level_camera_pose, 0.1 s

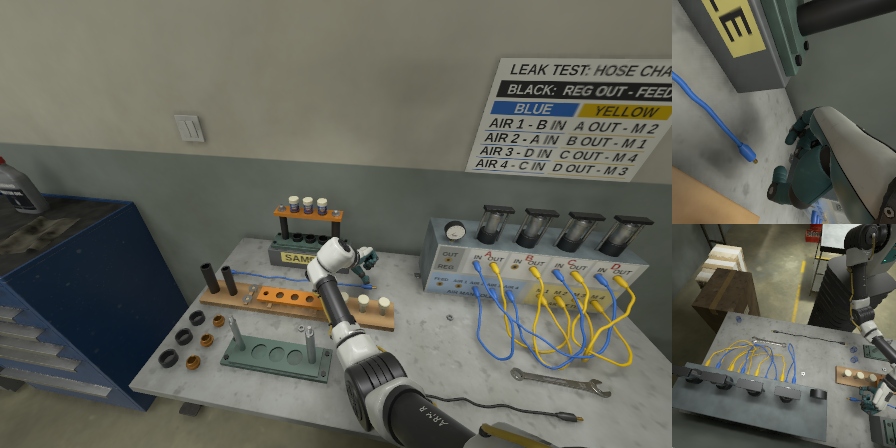R 115 594 573, 57 82 -9, 15 0 99, 18, tips 17 24 106, 17 70 108, 6 44 74, -10 40 66, -21 39 59. Base. Head -22 33. Camera 1499, 0 56 83, 100 -1 0
R529648393557582491515500599018t500500500i500500500m500500500r500500500l500500500 B500500500 E500500

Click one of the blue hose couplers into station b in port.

R529649393557582491515500599018
